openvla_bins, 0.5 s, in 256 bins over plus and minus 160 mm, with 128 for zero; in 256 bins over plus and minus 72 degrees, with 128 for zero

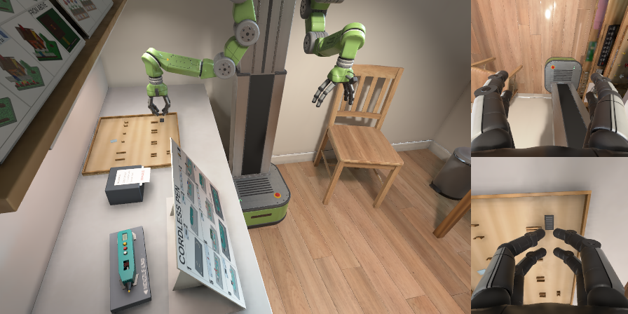R -368 -223 1294, -5 78 62, 98 -9 19, 12, tips 19 -14 147, 18 14 147, -18 14 147, -18 -13 147. L 406 -234 1105, -5 77 63, -97 10 -20, 126, tips 18 74 147, 18 -74 147, -18 -74 147, -18 74 147. Base. Camera 734, 5 -77 -63

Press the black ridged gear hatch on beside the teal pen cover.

128 136 139 128 128 128 23 128 128 128 128 128 128 128 128 128 128 128 128 128 128 128 128 128 128 255 128 128 128 128 128 128 128 128 128 128 128 128 128 128 128
